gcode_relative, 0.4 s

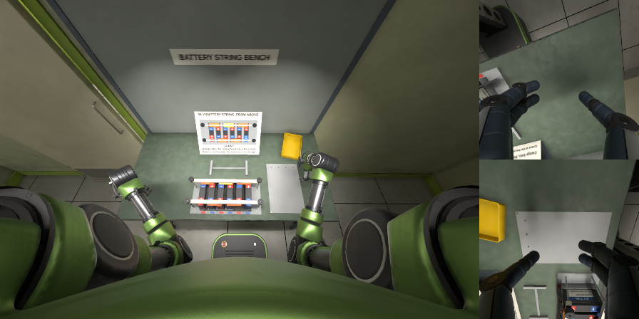R 472 -333 1052, 0 0 -100, -100 -9 0, 60, tips 0 -39 145, 12 37 146, -12 37 146. L 374 501 1052, 0 0 -100, 42 91 0, 60, tips 0 39 145, 12 -38 147, -12 -38 146. Base. Head 0 60. Camera 99 0 1834, 50 0 -87, 0 -100 0

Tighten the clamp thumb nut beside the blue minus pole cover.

M2
